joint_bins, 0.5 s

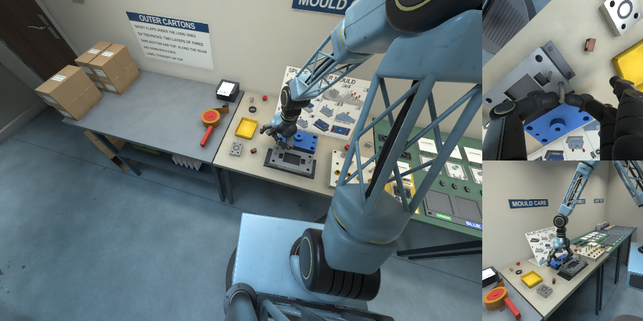R joints 0 25 13 127 -8 26 -22, 567 111 69, 4 4 -100, 76 65 6, 9, tips 0 -19 157, 30 94 176, 0 13 160, -30 94 176. Torso joints 504. Base. Camera 8 213 788, 51 7 -86, 14 -99 0

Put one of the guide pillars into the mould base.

131 121 131 127 131 136 125 30 128 126 129 128 143 120 128 133 128 128 143 120 128 128 128 128
